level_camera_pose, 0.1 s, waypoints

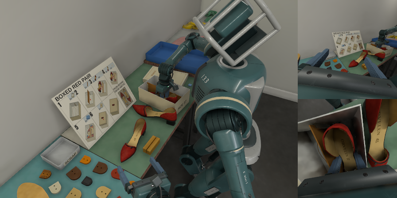R 65 866 1028, -1 100 1, -61 0 -79, 38. L -60 661 444, -48 7 88, 86 24 45, 110. Base. Camera 924, -2 64 77, 100 3 0
R516716507499600501439500421038 L485665361452507588586524545110 B500500500

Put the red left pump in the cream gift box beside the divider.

R516722507499600500438500422034
